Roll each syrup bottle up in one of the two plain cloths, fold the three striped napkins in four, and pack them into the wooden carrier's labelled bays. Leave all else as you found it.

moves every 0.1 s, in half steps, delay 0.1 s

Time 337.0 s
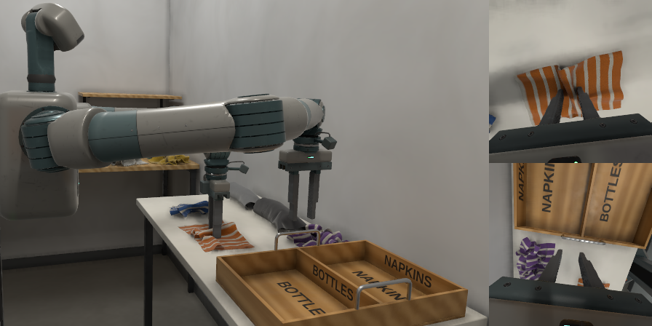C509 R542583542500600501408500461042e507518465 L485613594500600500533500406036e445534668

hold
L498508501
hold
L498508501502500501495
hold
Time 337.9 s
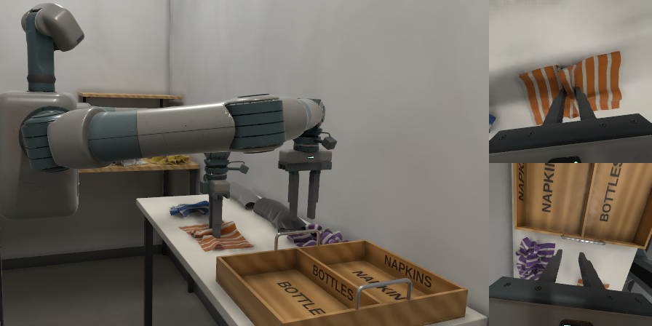C509 R543583542500600501408500461042e507518465 L485613594500600500533500406022e445534668

L498508501
hold
L498508501500500500495
hold
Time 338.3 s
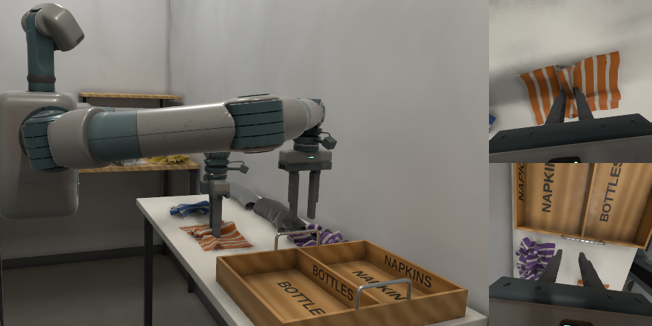C509 R543583542500600501408500461042e507518465 L485613594500600500533500406018e445534668

hold
hold
L496510499502500501495
hold
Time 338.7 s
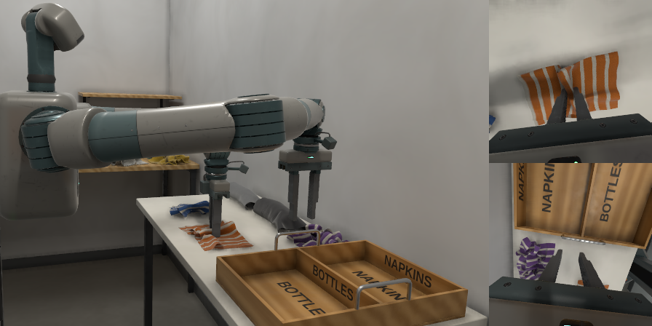C509 R542583542500600501408500461042e507518465 L485613594500600500533500406013e445534668

L496508499
hold
L498508501500500500494
L498508501500500500494
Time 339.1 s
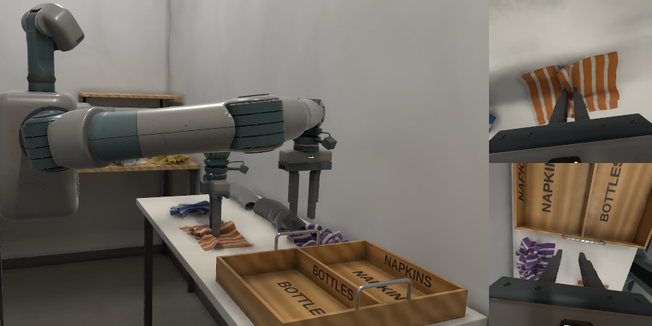C509 R543583542500600501408500461042e507518465 L485613594500600501533501406005e446534667

L498508501500500500495
hold
hold
hold
L498510499
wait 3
L498500501
L496490501498502499500
L498480501
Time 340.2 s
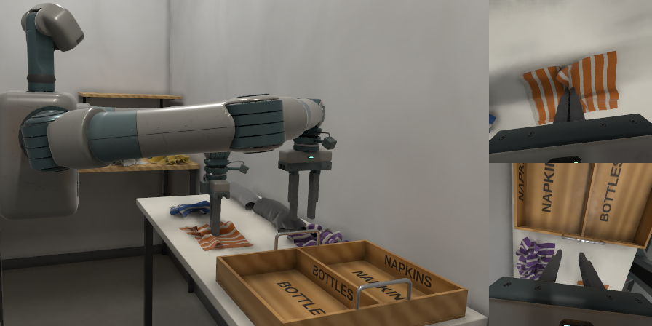C509 R543583542500600501408500461042e507518465 L485613594500600501533501406003e445534668

L498470499
L498466499
L498462499
L499458502
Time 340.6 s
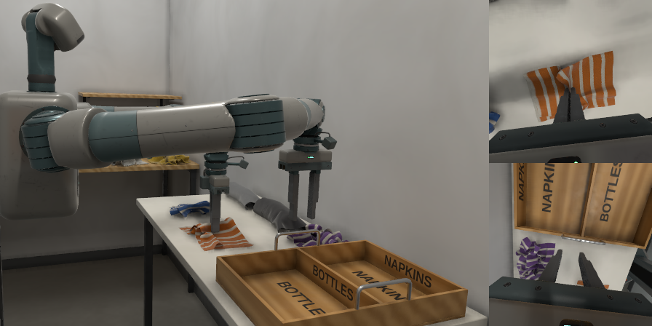C509 R543583542500600501408500461042e507518465 L485609594500600500532500405003e445532668

L499456502
L498456501
L498456499
L498458499
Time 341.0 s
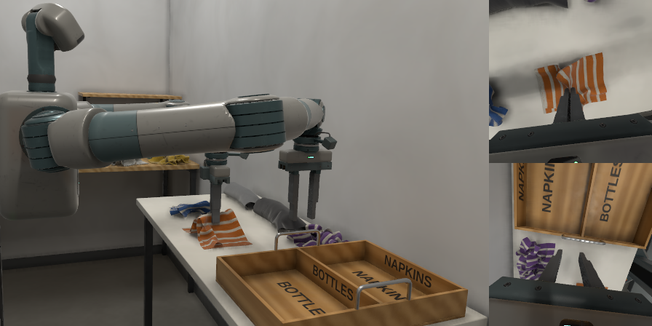C509 R543583542500600501408500461042e507518465 L485602594500600500532500405003e445527669

L500458500
L499458502
L499458502499500502500
L497462503
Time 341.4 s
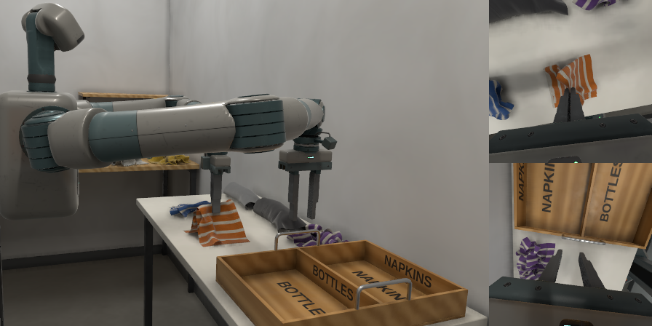C509 R543583542500600501408500461042e507518465 L485593594500600500532500405003e444522669

L497464503
L497470503
L498478501
L498488501
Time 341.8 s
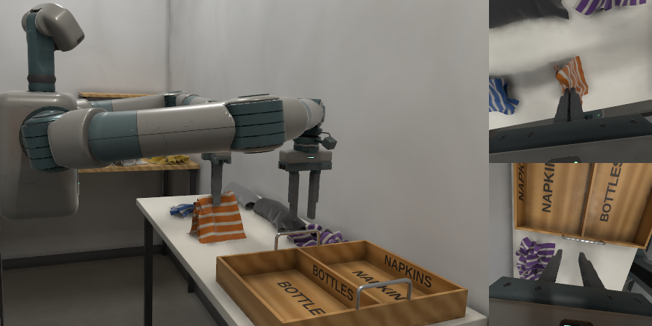C509 R543583542500600501408500461042e507518465 L485587594500600499532500405003e443519669

hold
hold
hold
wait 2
L495496511
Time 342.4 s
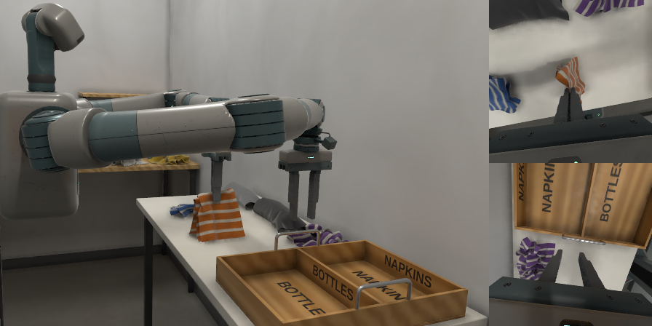C509 R543583542500600501408500461042e507518465 L485586595500600499532500405003e443519669

L491492520501498498500e486488515
L484486535
L480484544
L478484552502496501500
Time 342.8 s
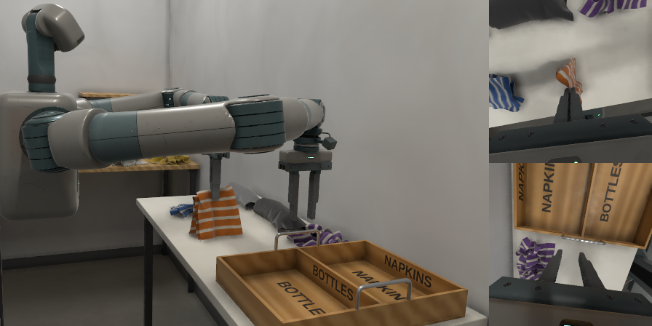C509 R543584542500600501408500461042e507518465 L483585598500600500533500406003e441517671

L476486558
L476488560502496501500
L476490560
L476494560500498500500
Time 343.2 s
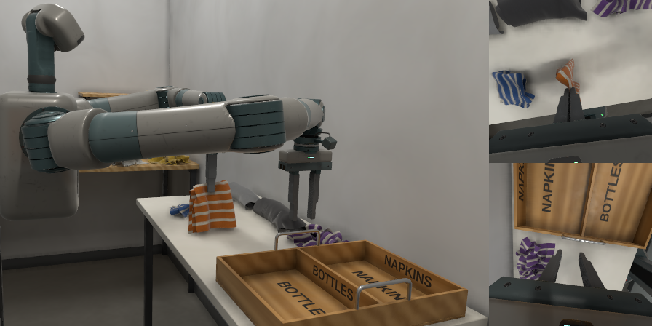C509 R543583542500600501408500461042e507518465 L479582609500600500535500406003e433516680

L475498562500498500500
L475500564500496500500
L472502565
L472502565e445500543
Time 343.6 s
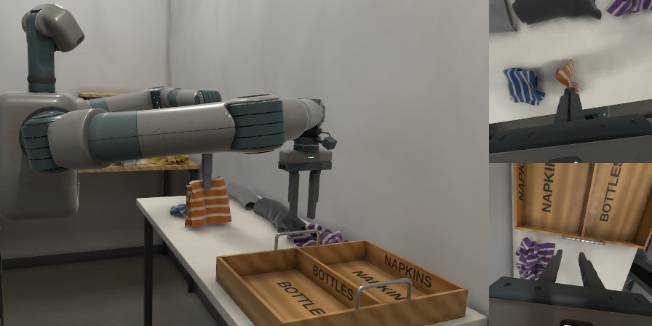C509 R543583542500600501408500461042e507518465 L476581619501600500536500407003e426517686

L473502563502498501500
L476500558502496501500
L478502550
L482512543507496504500
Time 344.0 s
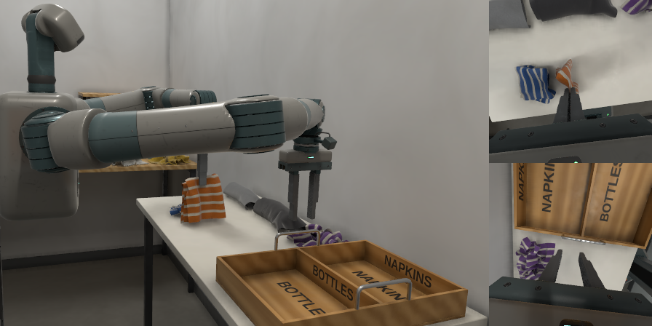C509 R542583542500600501408500461042e507518465 L471581630501600501538500407003e415517694

L485524533515498506500
L495532511523498508500
L503534488525500509500
L513534468527500509500
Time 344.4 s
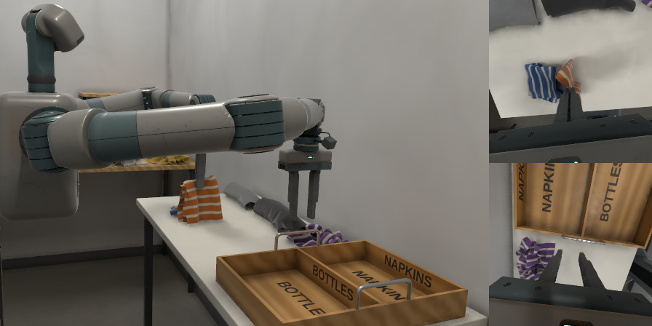C509 R542583542500600500408500461042e507518465 L470585634497600509539509408003e416518694

L515536458526500511500
L516538457527500509500
L515538458525500509500
L513538460525500509500e574504422
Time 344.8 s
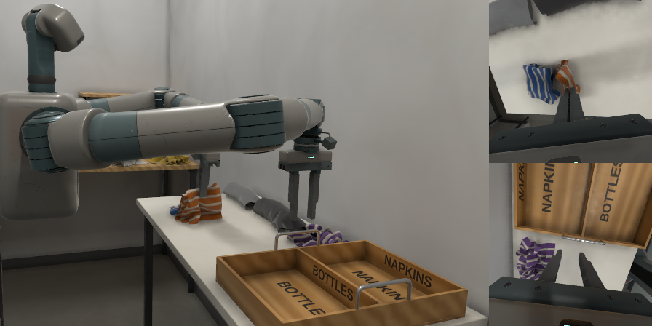C509 R543583542500600500408500461042e507518465 L473592627490596526537528411003e433518680

L513540460525500509500e572494416
L513540460524500511500e570486407
L514540462525500509500e564488407
L515540460525500509500e561490402
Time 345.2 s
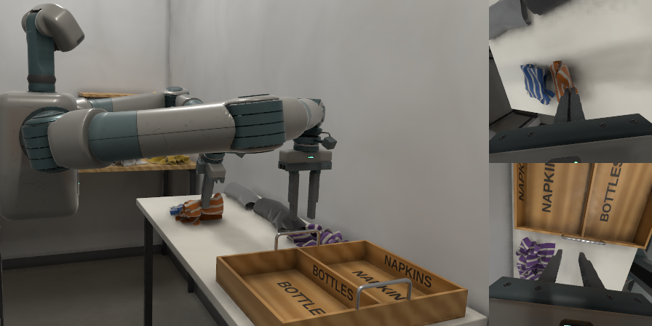C509 R543584542500600500408500461042e507518465 L476599620484591539535542416003e446517665

L515540460523500508500e559492396
L515540460523500508500e554504396
L515538460521500508500e549518401
L512534462519500507500e542514405
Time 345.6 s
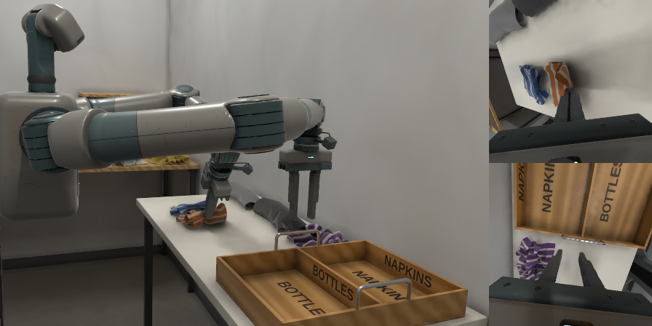C509 R543583542500600500408500461042e507518465 L478605614479584550533554422003e453516652

L511528466517500507500e535504408
L510522472515500506500e528504418
L509518475512500503500e521510437
Le511510466
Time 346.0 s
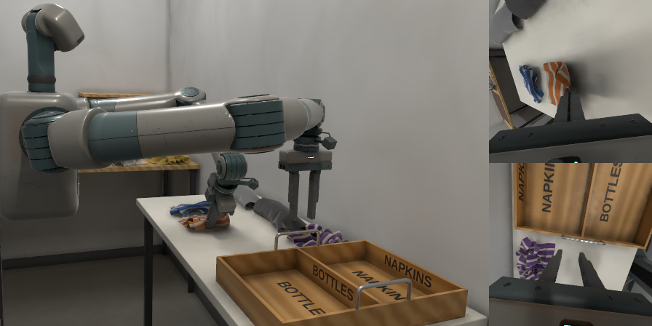C509 R543583542500600501408500461042e507518465 L481610608475577559530564429003e461518634

hold
L498502499500502500500
hold
hold
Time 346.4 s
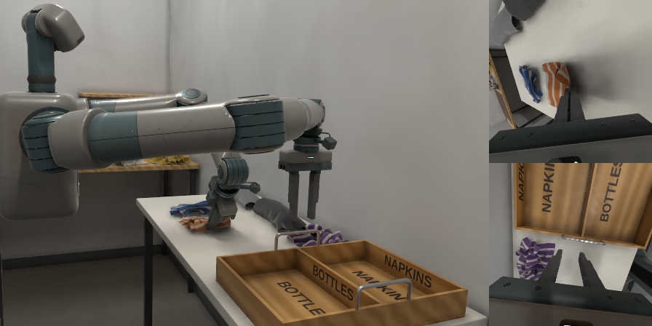C509 R543583542500600501408500461042e507518465 L481610607476577559530564429003e461518632

hold
hold
hold
L499502502
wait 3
L496498507500500500513
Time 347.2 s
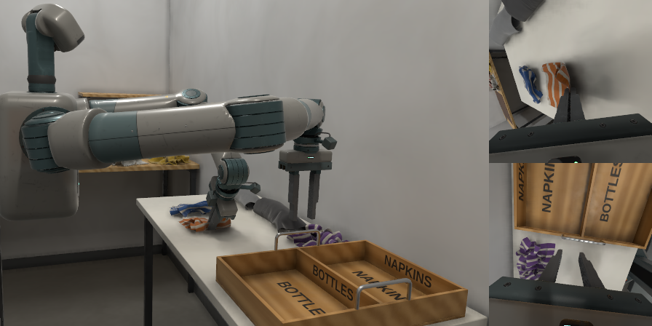C509 R543583542500600501408500461042e507518465 L481611607476577559530564429003e461519632

L493494511500500500525
L492490514
L493492513500500500512
L494490513
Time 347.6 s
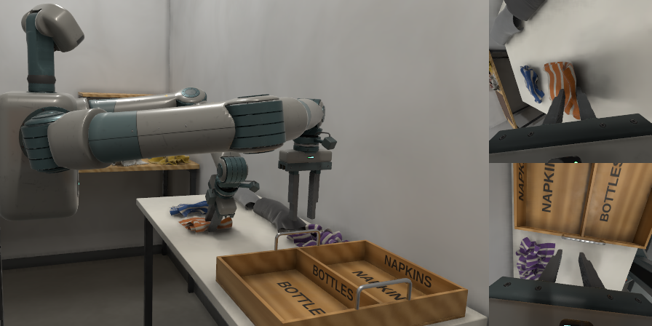C509 R543583542500600501408500461042e507518465 L480609609476577560529564429040e460517634

L495494511
hold
hold
hold
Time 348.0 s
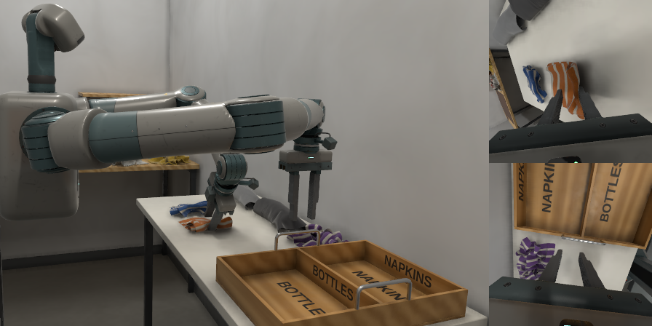C509 R543584542500600501408500461042e507518465 L480608610476577560529564429040e460516636

L498500501
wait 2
L503500488500500500503
L509500475500500500504
L515498460
L517494453
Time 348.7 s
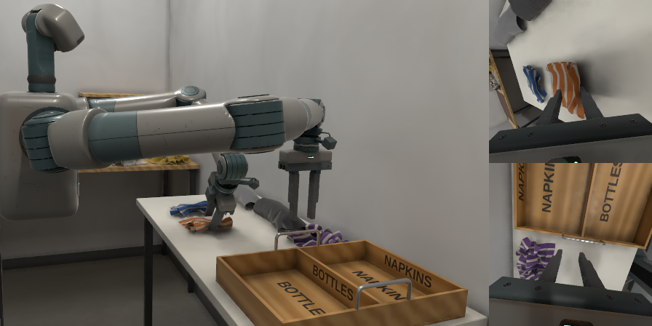C509 R543583542500600501408500461042e507518465 L481608608476577560529564429044e461517633

L520486447
L523478446
L522472454497502497500e507488458
L521470466493504496500e502480478
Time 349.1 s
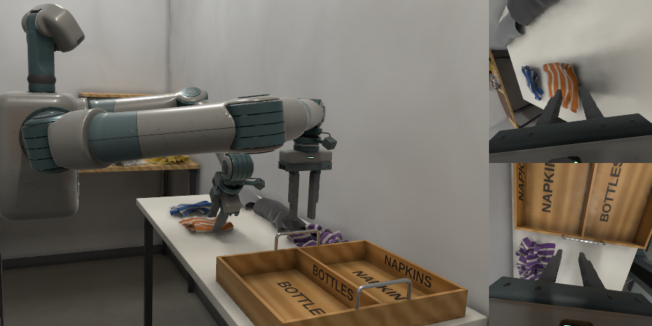C509 R543583542500600500408500461042e507518465 L484606600475576560529564429044e462517626

L519466476486510496500e492468506
L521466483479516494500
L523466485471522492500
L522466487465526491500
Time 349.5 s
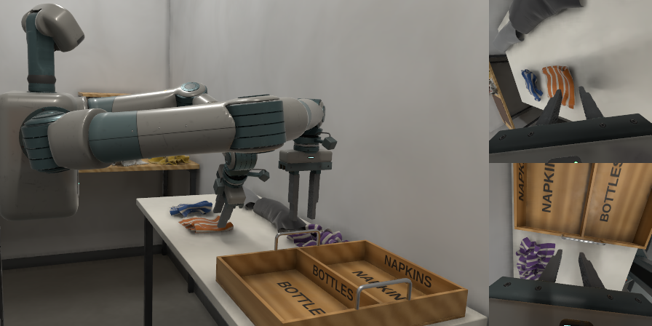C509 R543584542500600501408500461042e507518465 L489599595481582554526557422044e461511628

L523468490463528490500
L522470494465528491500
L519476497470530496500
L518478503475532500500
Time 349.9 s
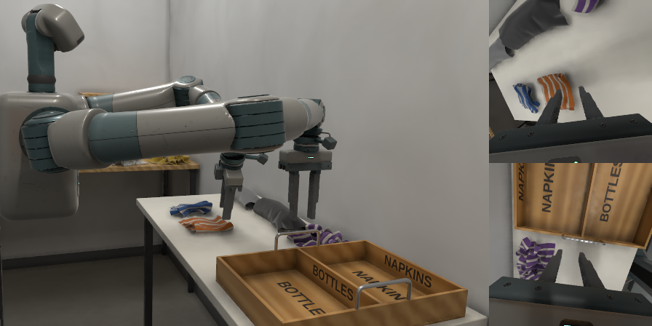C509 R543583542500600501408500461042e507518465 L493594593492591540517541410044e458508637

L516482508481536503500
L517484515482538504500
L515484521482540504500
L514484524482540506500
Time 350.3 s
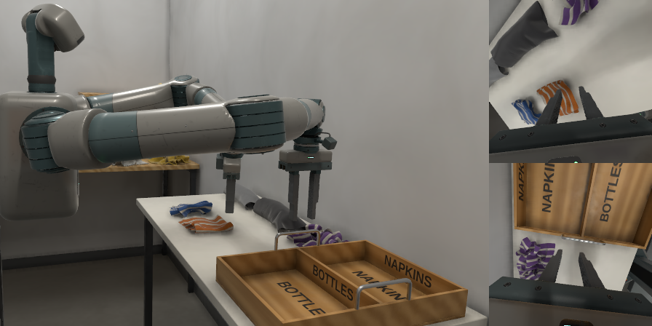C509 R543583542500600501408500461042e507518465 L496590595499596527494527404044e453508648

L514484526482540506500e473504557
L513486528482540506500
L511486530482540504500
L510488532482538504500
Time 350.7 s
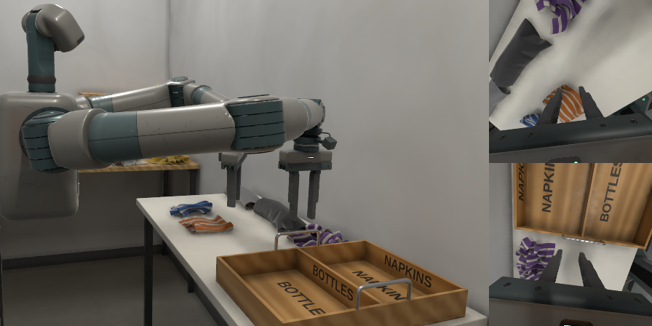C509 R543583542500600501408500461042e507518465 L499588599501599516471516406044e449509658

L508490531484536504500
L509490529484534504500
L505492526486530505500
L504494524489526503500
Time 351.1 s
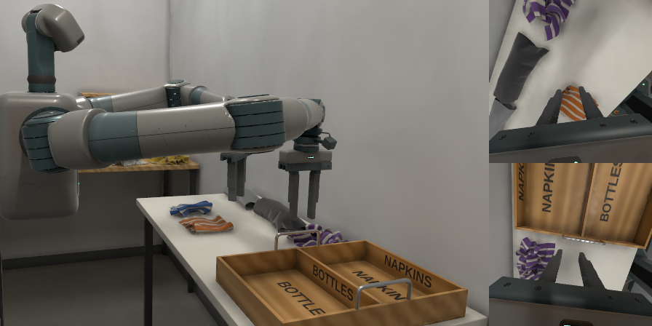C509 R543583542500600501408500461042e507518465 L501586604501600506451506413044e444512665

L503496519491522502500
L502496517494516500500
L501498511496510501500
hold
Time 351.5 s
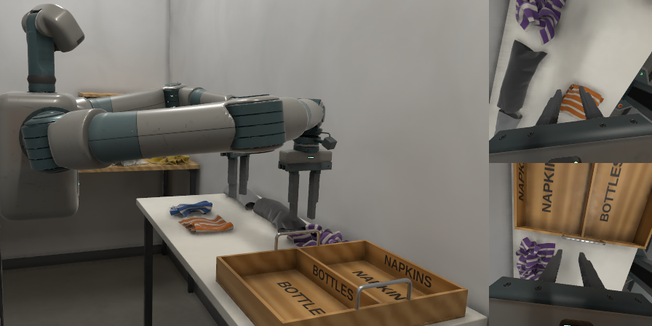C509 R543583542500600501408500461042e507518465 L501585607500600501441501419044e443514668

hold
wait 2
R498500501 L496500501
R497500503 L495500503 B500498500
R494500507 L494500507 B500497500
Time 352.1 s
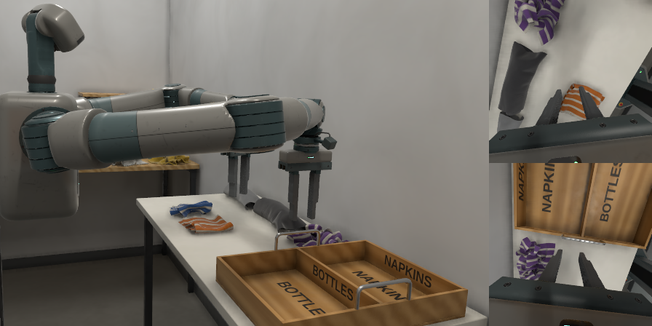C509 R543583542500600501408500461042e507518465 L502585608500600500439500420044e442514669

R493502511 L493502511 B500495500
R492502514 L492502514 B500493500
R491500518 L491502518 B500492500
R488500522 L491500520 B500491500
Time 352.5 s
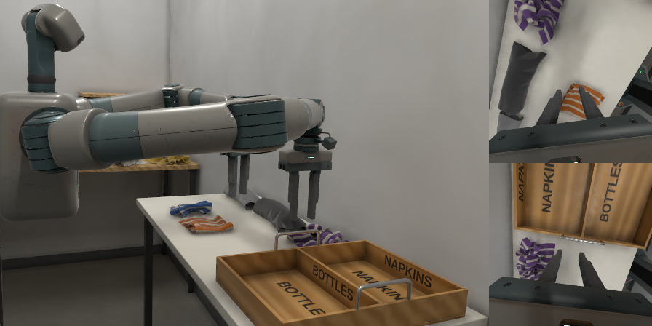C509 R543584542500600500408500461042e508518464 L502585608500600500439500420044e442514668

R487500526 L487500526e485494517 B501489499
R486500529 L486500529 B501487500
R486502529 L486500529 B500487500
R483502533 L483500533 B500486500
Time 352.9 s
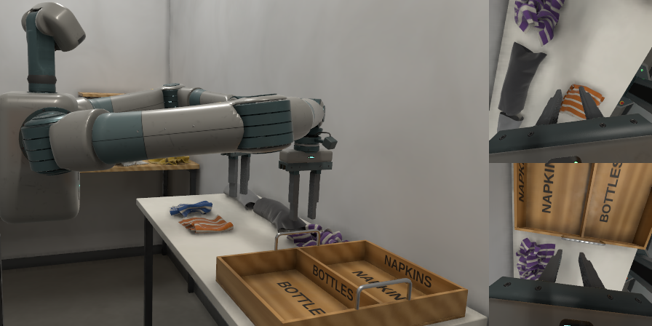C509 R543584542500600500408500461042e511518462 L502585608500600500439500420044e441514667

R482500537e505492528 L482500537 B500485499
R482500537 L482500537 B500484500
R484500537 L482502537 B500484500
R482500539 L482500539 B501484500
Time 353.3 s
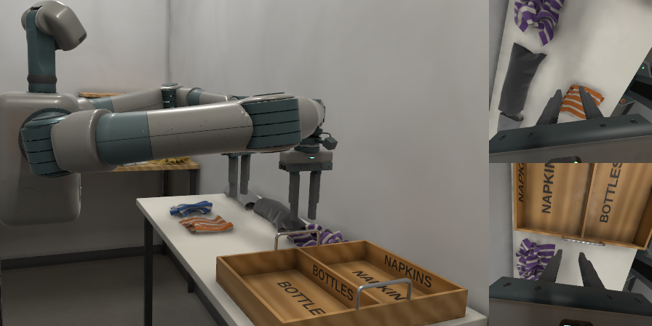C509 R543584541500600500408500461042e515517461 L502585607500600500439500420044e440514665

R482500539 L482502539 B501484499
R482502539 L482502539 B500484500
R482500539 L482502539 B500484500
R482500537 L480500536 B500485500
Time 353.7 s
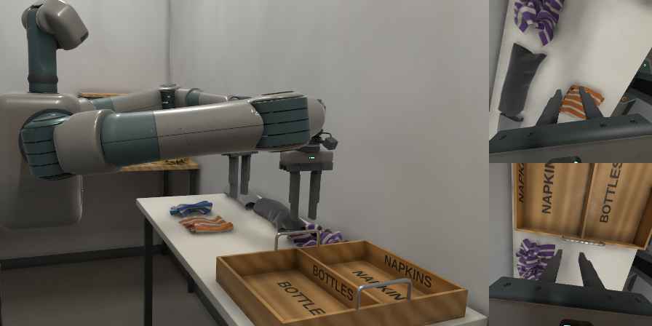C509 R543584541500600500408500462042e518516460 L502585607500600500439500421044e438514663

R484500537 L483500535 B500486499
R485502533 L483500535 B500486500
R483500533 L484500531 B501487500
R484500529 L486500529e479494515 B501488500
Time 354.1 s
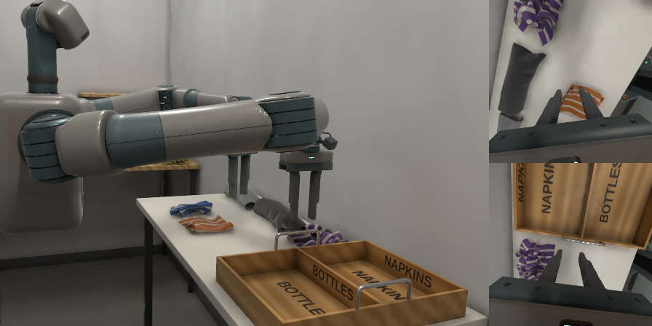C509 R543583542500600500408500462042e522516459 L502585607500600500439500421044e436515661

R487500527 L487502526e482496514 B500490499
R488500524 L488500524 B500491500
R489500518 L489500520 B500492500
R492502514 L492500516 B500494500
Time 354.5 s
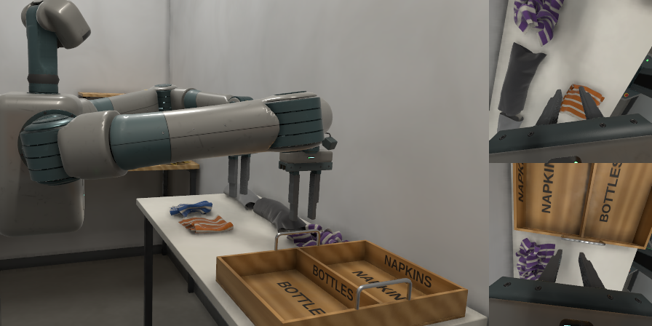C509 R543583542500600500408500462042e523516459 L502585608500600500439500421044e435515660

R495502511 L495502511 B500496500
R496500509 L494500509 B500497500
hold
hold
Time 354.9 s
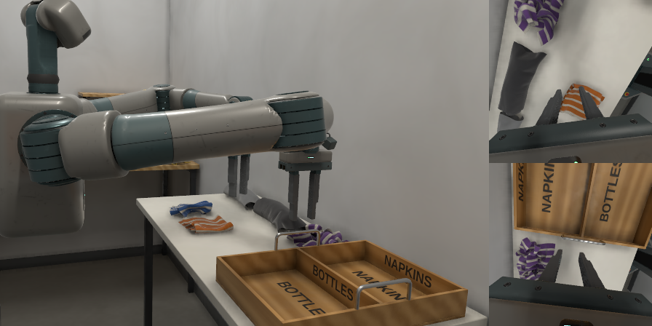C509 R543583542500600500408500462042e524516459 L502585608500600500439500421044e434515659

hold
hold
L505502497500506500500
R500500500 L514502495500514500500
R504500499 L522502494500522500500
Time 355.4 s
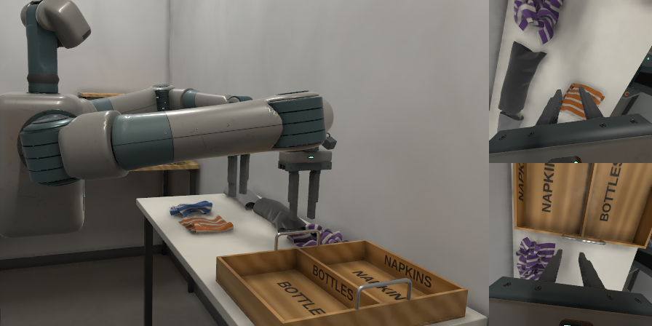C509 R542583542500600500408500462042e524516459 L502585608500600500438500422044e435515659

R506500500 L529502493500526500497
R506502500 L533504492500530500500
R506502502500500500497 L538504489500536500500
R508502502 L540506488501540498500
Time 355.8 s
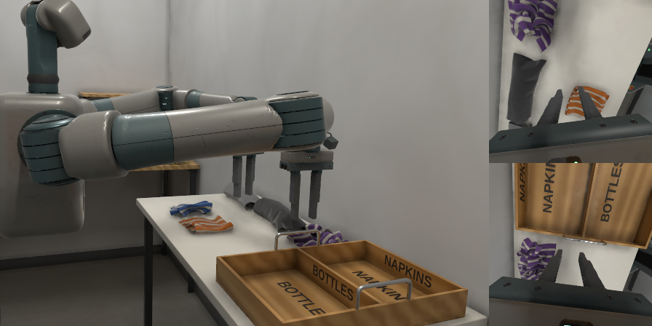C509 R544583542500600500408500462042e524516459 L506585607500600500428500431041e438516657

R508500502 L543506486501542498500
R508500500 L545508487501544498500
R510500501 L549508488500544500497
R510500501 L549508488500546500500e536506466
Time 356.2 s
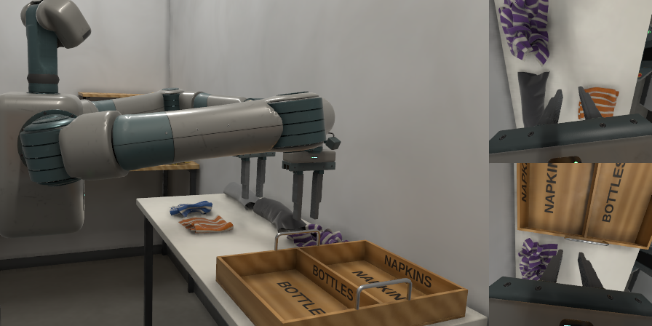C509 R545583543500600500408500462039e524516460 L515586605500600500412500453041e445518651

R510500503 L549508486500546500500
R510500503 L547508486501546498500
R510500503 L545510485501546498500
R510500503 L545510487501544498500
